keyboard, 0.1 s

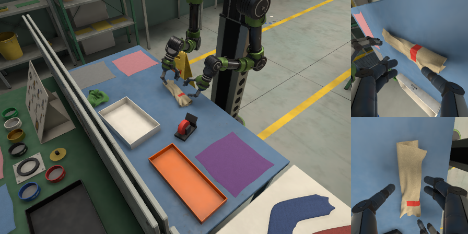R -56 864 1168, 10 99 -3, 84 -6 54, 60, tips 0 -39 146, 12 38 147, -12 38 147. L 49 859 1061, -70 65 30, 30 65 -70, 49, tips 0 34 146, 12 -33 147, -12 -32 147. Base. Camera 944, -2 72 69, 100 3 0

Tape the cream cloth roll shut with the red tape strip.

R> a1 w2 j1 z7 L> s1 k2 e4 l1 z6 thumb 0 1 0 index 0 -2 0 middle 0 -1 0
